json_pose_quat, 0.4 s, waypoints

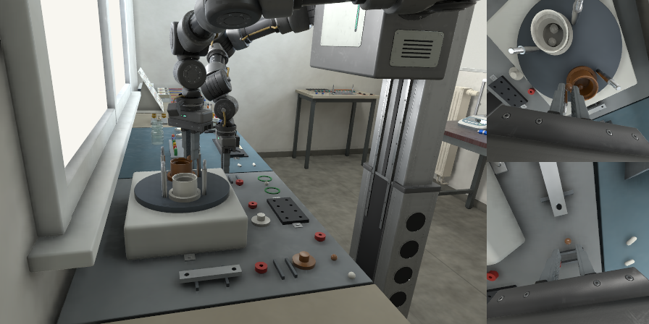R 374 -250 50, 0 0 -100, 3 -100 0, 29. L 503 -27 175, -1 0 -100, 73 -68 -1, 13. Base. Camera 554 829 454, -21 -92 -33, -98 21 4
{"right": {"position": [0.374, -0.250, 0.050], "rotation": [0.000, -1.000, -0.016, 0.000], "gripper": 0.029}, "left": {"position": [0.503, -0.027, 0.175], "rotation": [0.002, -0.917, -0.398, 0.003], "gripper": 0.013}, "base": [0.000, 0.000, 0.000]}

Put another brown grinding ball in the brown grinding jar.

{"right": {"position": [0.374, -0.249, 0.050], "rotation": [0.000, -1.000, -0.017, 0.000]}, "left": {"position": [0.532, -0.048, 0.185], "rotation": [0.000, -0.915, -0.404, 0.000], "gripper": 0.009}, "base": [0.001, 0.000, 0.000]}
